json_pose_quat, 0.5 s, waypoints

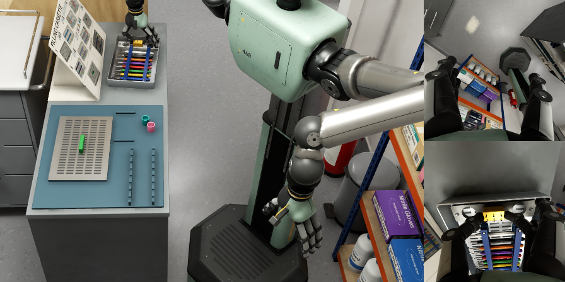R 8 -767 37, -3 0 -100, -73 68 2, 34, tips 0 -28 145, 23 78 145, 0 24 146, -23 78 145. L 422 397 351, 0 0 -100, 0 -100 0, 126, tips 0 76 145, 23 -74 147, 0 -74 147, -23 -74 147. Base. Camera 1143 795 1487, -50 -47 -73, -74 67 6
{"right": {"position": [0.008, -0.767, 0.037], "rotation": [0.013, 0.398, -0.917, -0.008], "gripper": 0.034, "thumb": [0.000, -0.028, 0.145], "index": [0.023, 0.078, 0.145], "middle": [0.000, 0.024, 0.146], "ring": [-0.023, 0.078, 0.145]}, "left": {"position": [0.422, 0.397, 0.351], "rotation": [0.000, -1.000, 0.000, 0.001], "gripper": 0.126, "thumb": [0.000, 0.076, 0.145], "index": [0.023, -0.074, 0.147], "middle": [0.000, -0.074, 0.147], "ring": [-0.023, -0.074, 0.147]}, "base": [0.000, 0.000, 0.000]}

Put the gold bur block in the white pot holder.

{"right": {"position": [0.008, -0.768, 0.032], "rotation": [0.013, 0.398, -0.917, -0.006], "gripper": 0.020, "thumb": [0.000, -0.025, 0.144], "middle": [0.000, 0.019, 0.145]}, "left": {"rotation": [0.000, -1.000, 0.000, 0.000]}}
